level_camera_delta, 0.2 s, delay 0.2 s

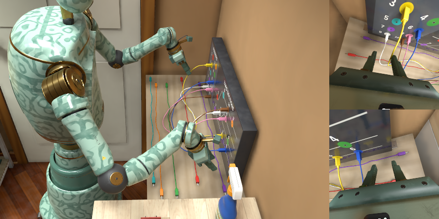R 222 942 779, 57 82 6, 5 4 -100, 42. L 152 881 1310, 54 84 -8, 6 -13 -99, 42. Base. Camera 1026, 3 66 75, 100 -4 0

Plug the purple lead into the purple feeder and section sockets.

R509517441499498484500 L534568561515487484500 B500500500
